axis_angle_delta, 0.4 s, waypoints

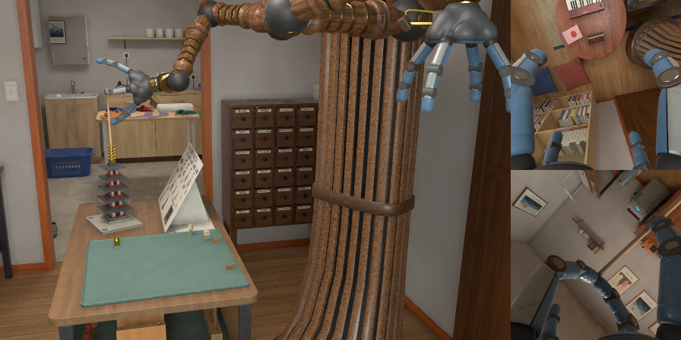R 481 -750 523, 58 -80 -16, 80 59 -2, 0, tips 0 -10 163, 116 0 177, -1 10 164, -116 0 177. L 471 563 607, 0 0 -100, 0 -100 0, 195, tips 0 110 179, 110 0 179, 0 -110 179, -110 0 179. Base. Camera 1467 984 721, -69 -67 -25, -70 72 1

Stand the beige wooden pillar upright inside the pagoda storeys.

right position: 0.1 0.1 -4.1; rotation: 0.79 0.61 0.01 4.8; gripper: 0.0; thumb: 0.0 0.6 -0.5; index: -0.1 0.0 0.0; middle: 0.2 -1.1 -0.9
left position: 0.0 0.0 0.0
base: 0.0 0.0 0.0
